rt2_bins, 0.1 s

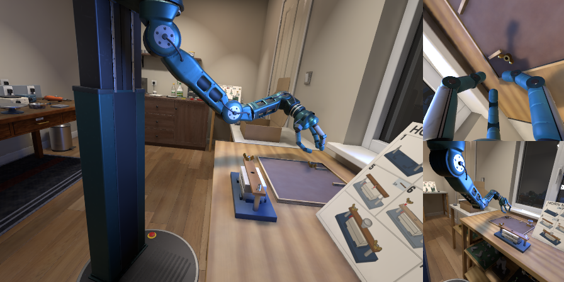R 639 285 89, 54 -2 -84, -54 77 -36, 34, tips 0 -25 153, 23 13 152, -22 12 153. Base. Camera 463 -604 309, -28 92 -29, 94 32 9

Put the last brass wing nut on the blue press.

0 126 128 126 112 137 133 216 128 129 128 128 128 128 128 128 128 128 128 128
